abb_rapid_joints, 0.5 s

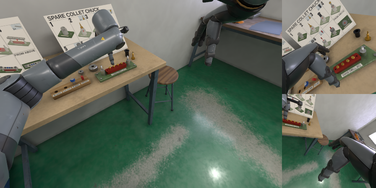R joints 71 71 -27 109 -104 102 -133, 498 -160 270, 0 0 -100, 100 0 0, 96, tips 17 -13 122, 29 106 123, 6 107 125, -18 107 121. L joints 67 47 -52 86 41 -98 83, 708 226 110, 1 0 -100, -75 -66 -1, 96, tips 17 13 122, 29 -106 123, 6 -107 125, -13 -40 66. Torso joints 548. Base. Camera 130 5 453, 69 5 -73, 7 -100 0
T_ROB_R: MoveAbsJ [71.4,71.2,-26.6,109.5,-103.6,101.9,-132.9], vmax, fine, tool0;
T_ROB_R: g_MoveTo 96.0;
T_ROB_R: Set_thumb [16.8,-12.7,121.9];
T_ROB_R: Set_index [29.1,106.0,123.5];
T_ROB_R: Set_middle [5.6,107.0,124.6];
T_ROB_R: Set_ring [-18.0,106.8,121.1];
T_ROB_L: MoveAbsJ [67.0,46.9,-51.6,85.8,40.9,-97.7,83.3], vmax, fine, tool0;
T_ROB_L: g_MoveTo 96.0;
T_ROB_L: Set_thumb [17.0,12.8,121.8];
T_ROB_L: Set_index [29.1,-106.3,123.4];
T_ROB_L: Set_middle [5.6,-107.2,124.8];
T_ROB_L: Set_ring [-13.1,-40.4,66.5];
Set_torso [548.3];
Set_base [0.0,0.0,0.0];

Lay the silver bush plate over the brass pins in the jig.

T_ROB_R: MoveAbsJ [71.3,71.3,-26.5,109.5,-103.6,101.9,-132.9], vmax, fine, tool0;
T_ROB_L: MoveAbsJ [54.0,64.5,-42.0,101.7,47.6,-86.8,67.7], vmax, fine, tool0;
T_ROB_L: g_MoveTo 65.5;
T_ROB_L: Set_thumb [17.1,-6.4,123.9];
T_ROB_L: Set_index [27.2,-87.7,125.2];
T_ROB_L: Set_middle [5.6,-86.5,124.8];
T_ROB_L: Set_ring [-13.2,-40.4,66.6];
Set_base [-0.3,0.1,0.0];
